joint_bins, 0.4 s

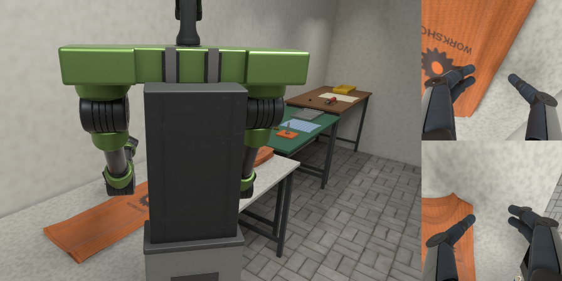R joints -1 17 89 29 -81 132, 605 -158 914, -3 -2 -100, -63 -78 3, 57, tips 0 -38 145, 12 36 147, -12 37 147. L joints 0 24 75 -35 -80 -118, 647 279 897, -1 -1 -100, 48 88 -1, 58, tips 0 38 145, 12 -37 147, -12 -37 147. Torso joints 689. Base. Camera -771 85 1670, 92 -17 -36, -17 -98 3

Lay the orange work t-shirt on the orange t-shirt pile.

108 121 135 142 116 102 119 128 127 128 128 129 128 128 128 128 129 132 118 116 104 172 121 128 128 128 128 128 128 128 127 128 128 128 128 128
